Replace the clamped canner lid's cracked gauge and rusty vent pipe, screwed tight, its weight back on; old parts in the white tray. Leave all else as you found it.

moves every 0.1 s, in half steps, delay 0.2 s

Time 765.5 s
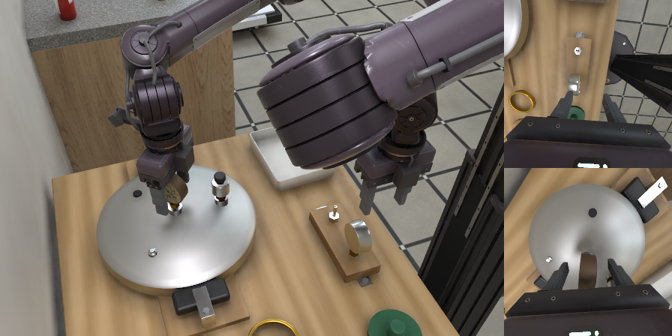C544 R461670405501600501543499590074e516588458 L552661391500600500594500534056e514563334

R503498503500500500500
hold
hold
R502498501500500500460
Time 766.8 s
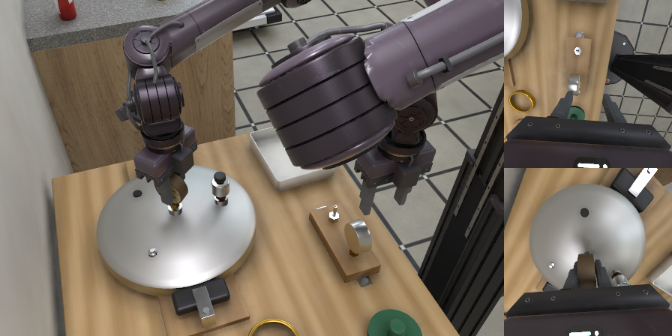C544 R461670405500600500551500586024e516588458 L552661391500600500594500534056e514563334

R505498503502494499500
R505498503502456499500
R505498503500418500500
R503498503502402499500
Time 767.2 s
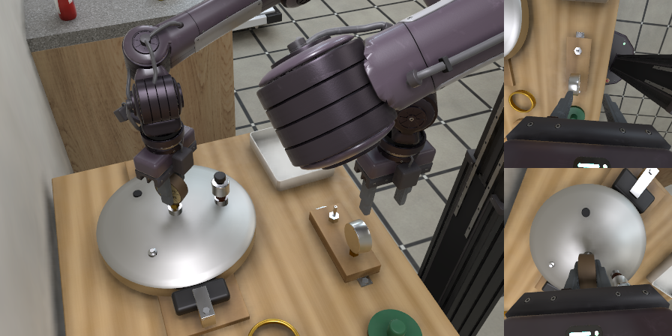C544 R461670405500600500538500592023e516588458 L552661391500600500594500534056e514563334

R503498503502398499500
R503498503500398500500
R503498503501398502500
R505498503501398502500
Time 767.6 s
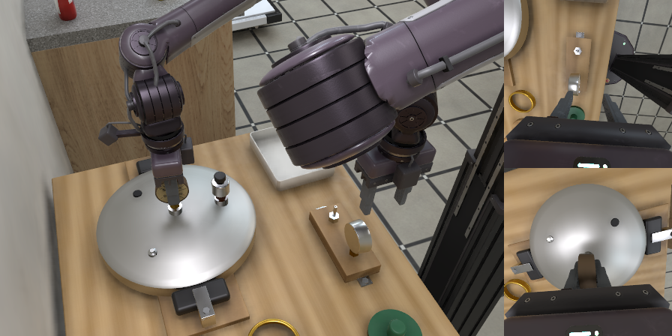C544 R461670405500600500463500593023e512584458 L552661391500600500594500534056e514563334

R504498501501398502500
R504498501501398502500
R504498501501396502500
R504498501501396502500
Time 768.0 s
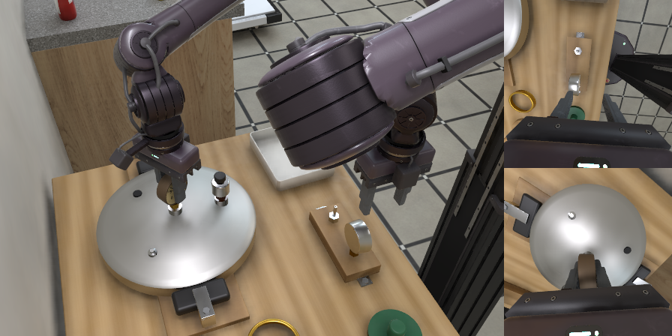C544 R461670405500600500408500540023e510580459 L552661391500600500594500534056e514563334

R504498501501398502500
R504498501501398502500
R504498501501398502500
R506498500498398501500
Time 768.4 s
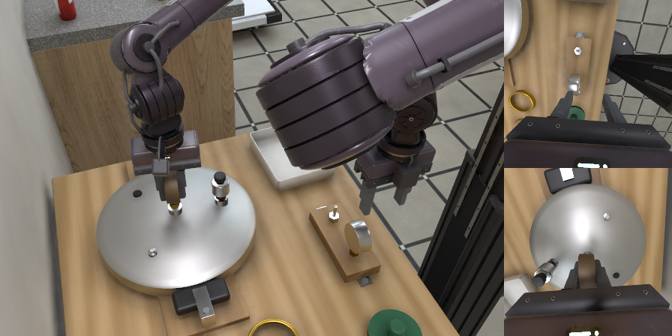C544 R461670405500600500407500463023e508576458 L552661391500600500594500534056e514563334

R506498500498398501500
R506498500498398501500
R506498500498398501500
R506498500498398501500e489476491
